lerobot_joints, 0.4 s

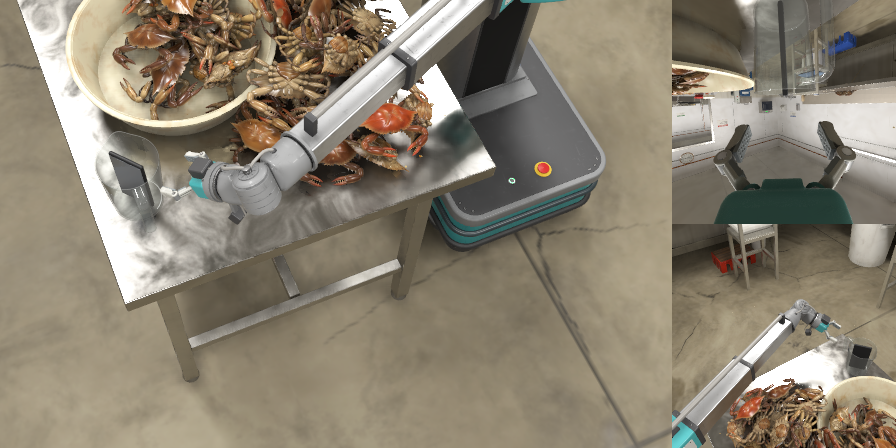R joints 66 225 227 -61 -77 -97, 295 -960 192, -69 -56 -47, 63 -78 0, 70. Torso joints 643. Camera 1167 -1075 1662, -41 21 -89, 40 92 3
{"j1.pos": 66.0, "j2.pos": 224.9, "j3.pos": 226.6, "j4.pos": -61.2, "j5.pos": -76.7, "j6.pos": -96.9, "grip.pos": 100, "t1.pos": 643.1}

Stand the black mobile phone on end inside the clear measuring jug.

{"j1.pos": 64.9, "j2.pos": 223.0, "j3.pos": 224.6, "j4.pos": -61.9, "j5.pos": -77.8, "j6.pos": -96.4, "grip.pos": 100, "t1.pos": 643.1}
